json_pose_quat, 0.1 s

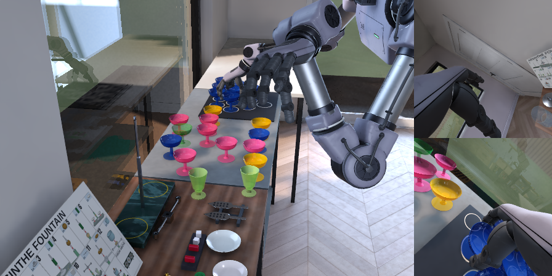R 425 -672 71, 0 0 -100, 100 -9 0, 70, tips 15 4 124, 24 88 125, 5 91 125, -12 43 56, -28 40 51. L 387 465 476, 10 57 -81, -68 -56 -48, 96, tips 15 12 123, 26 -105 124, 5 -106 125, -16 -106 122, -40 -102 103. Base. Camera 470 1165 762, 3 -90 -44, -100 -3 -1
{"right": {"position": [0.425, -0.672, 0.071], "rotation": [0.001, 0.737, 0.676, 0.000], "gripper": 0.070, "thumb": [0.015, 0.004, 0.124], "index": [0.024, 0.088, 0.125], "middle": [0.005, 0.091, 0.125], "ring": [-0.012, 0.043, 0.056], "little": [-0.028, 0.040, 0.051]}, "left": {"position": [0.387, 0.465, 0.476], "rotation": [0.298, -0.880, 0.363, 0.067], "gripper": 0.096, "thumb": [0.015, 0.012, 0.123], "index": [0.026, -0.105, 0.124], "middle": [0.005, -0.106, 0.125], "ring": [-0.016, -0.106, 0.122], "little": [-0.040, -0.102, 0.103]}, "base": [0.000, 0.000, 0.000]}

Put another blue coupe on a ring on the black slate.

{"right": {"rotation": [0.001, 0.736, 0.677, 0.000], "gripper": 0.084, "thumb": [0.015, -0.002, 0.124], "index": [0.025, 0.096, 0.125], "middle": [0.005, 0.096, 0.125], "ring": [-0.012, 0.041, 0.062], "little": [-0.027, 0.038, 0.056]}}
